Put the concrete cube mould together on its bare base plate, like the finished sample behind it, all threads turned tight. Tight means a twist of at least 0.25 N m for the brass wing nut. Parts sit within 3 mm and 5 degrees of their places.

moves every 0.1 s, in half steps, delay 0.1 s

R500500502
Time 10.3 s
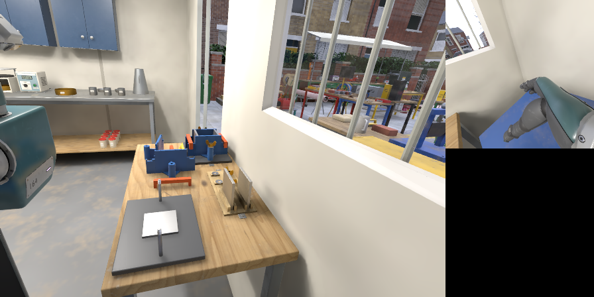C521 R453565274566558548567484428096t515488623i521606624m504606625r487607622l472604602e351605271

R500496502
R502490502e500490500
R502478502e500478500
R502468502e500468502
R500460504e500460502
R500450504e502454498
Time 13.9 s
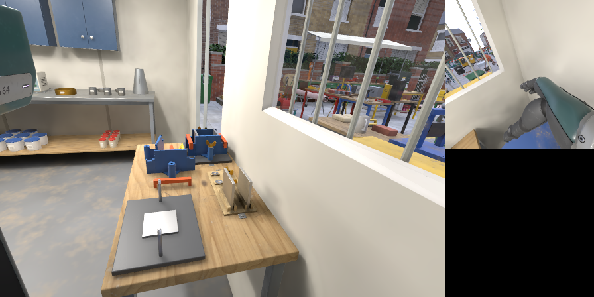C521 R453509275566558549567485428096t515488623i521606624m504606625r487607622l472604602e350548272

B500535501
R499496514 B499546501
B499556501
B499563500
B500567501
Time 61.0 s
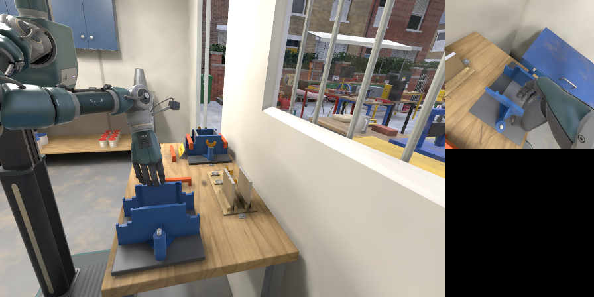C521 R457579393505595531537527411041t515519625i521574625m504575625r488575621l473577609e404519330

hold
hold
R498500500
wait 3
R491492527499490494500t500505500i500496500m500495500r500495500l500496500
R486488559497480488500t500510498i500495499m500498499
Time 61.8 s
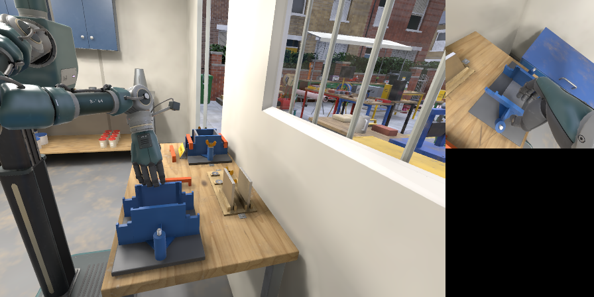C521 R457579394506595531539527412039t515520625i521574625m504574625r488574621l473576609e404520330

R481498593494468481500t500503500i500498500m500498500r500499500
R479512610490462479500t500504499i500498500m500499500r500499500
R478522622490458477500t501513497i500493499m500496499e540574568
R478524622490456477500t500501500i501500500m500500501e537568574
R476526622488456477500t500496501i500501501m500499501e534564580
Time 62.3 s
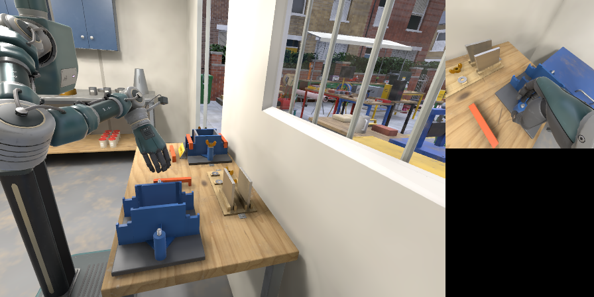C521 R453581421513595528570511429021t516532623i521566624m504570625r488571621l473573609e413537345

R474526620488458477500m500500501e532560584
R476526620488458477500i500501500e530552587
R476526620486456479500e528544587
R476526622486456479500e525534591
R476526622486458479500e523528591
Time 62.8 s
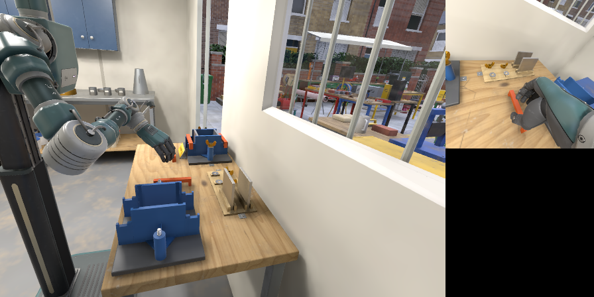C521 R447588452522595523591488461031t515524624i521570625m504570626r488571621l473573609e421550369

R478526620484458478500e523522593
R476526618484458480500e521516592
R476526620484458480500e517510594
R476526620482458480500e515504594
R476526618480458482500e511500595
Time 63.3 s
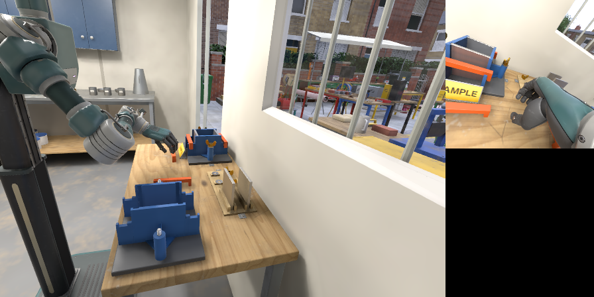C521 R442595482532593519595468499031t515524624i521570625m504570626r488571621l473573609e426554394

R479526614482460482500e507496591
R480526605483464484500e502494583
R483526587485470488500e497492570
R486524561489478493500e495496550
R490524537492486495500
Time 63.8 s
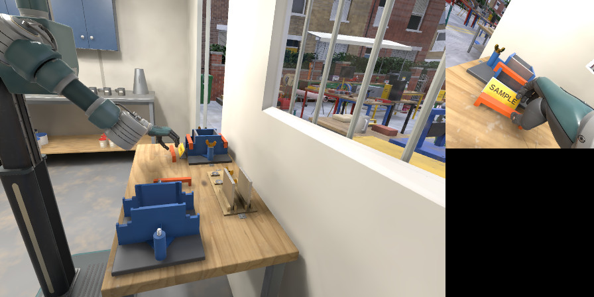C521 R438602506538591515586459532031t515524624i521570625m504570626r488571621l473573609e427553414

R496516518
hold
hold
hold
hold
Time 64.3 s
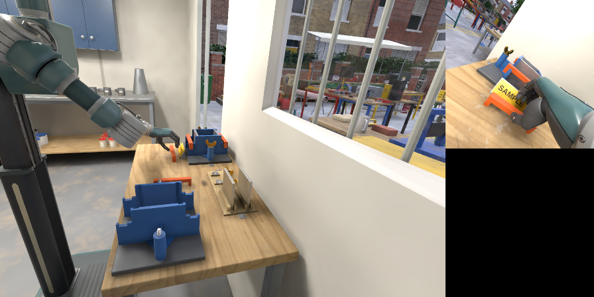C521 R438604509538591515584459534031t515524624i521570625m504570626r488571621l473573609e426553416

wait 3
R500512500502498500500t500505500i500496500m500494500r500495500l500495500
R504524500504498500500
R504530500t500505500i500496500m500494500l500495500
R500524500t500502500i500496500m500494500r500495500l500495500
R498514500t500499500i500496500m500494500l500495500
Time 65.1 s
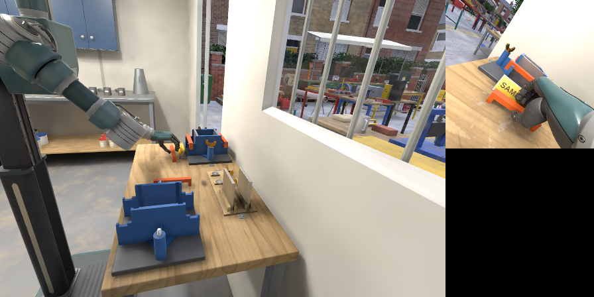C521 R439609509538591517584458534020t515529625i521565625m504563626r488565621l472567609e425555415

Ri500496500m500494500r500495500l500496500
Ri500495500m500499499r500495500l500496500
Ri500495500m500501499r500495500l500496500
Ri500495500r500495500l500496500
Rt500507498i500498499m500496499r500499500l500495500
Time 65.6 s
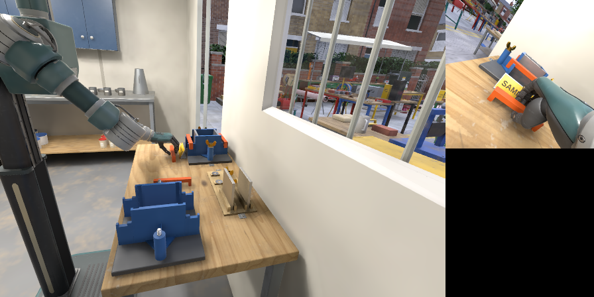C521 R439610509538591517584458534019t515526625i521560626m504561625r488559622l472560609e424555415

Rt501518495i499493497m500493498r500498499
R498500502t502528491i499489495m500491497r500496499
Rt502528490i499487495r500496498
Ri499486495m501492497r501496498l500499500
Rr501495498
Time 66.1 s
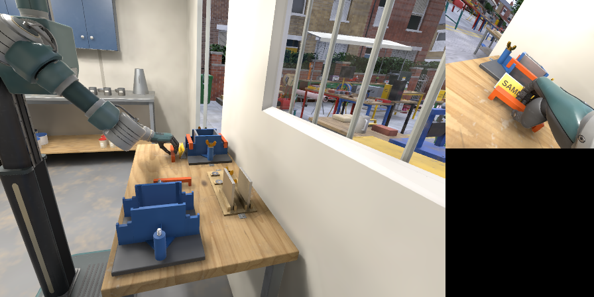C521 R439610509538591517584459535013t516530624i521560625m504558625r487558621l472556609e424555415

Rr501497499
Ri500485494m500492496
hold
hold
hold
